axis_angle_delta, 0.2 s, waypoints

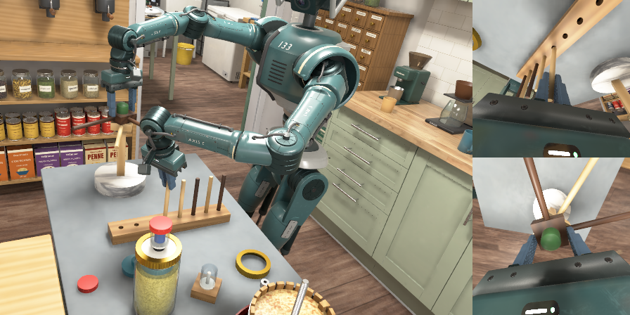R 581 13 1064, -1 0 -100, 82 58 -1, 59. L 467 246 951, -24 -21 -95, 65 -76 0, 11. Base. Camera 637 1122 1518, -33 -82 -46, -94 29 16

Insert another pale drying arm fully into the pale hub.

right position: -0.1 0.0 0.2; rotation: -0.06 0.44 0.90 0.2; gripper: 4.9
left position: -0.2 -0.6 1.7; rotation: 0.22 -0.90 -0.38 6.7; gripper: 0.0
base: 0.0 0.0 0.0
